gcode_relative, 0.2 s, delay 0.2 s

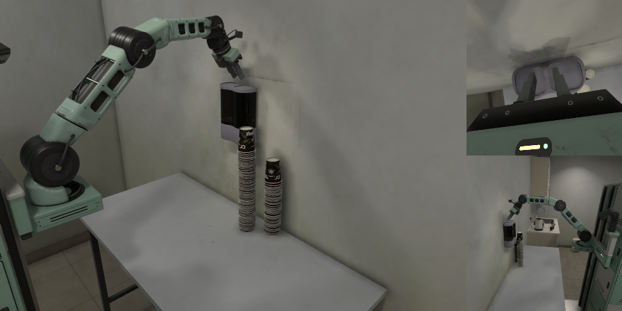R 958 -49 619, 58 0 -81, 0 -100 0, 33. Camera 31 -1064 841, 61 69 -38, 75 -66 0

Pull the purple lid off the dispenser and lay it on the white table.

G91 G1 X-0.4 Y0.0 Z1.6
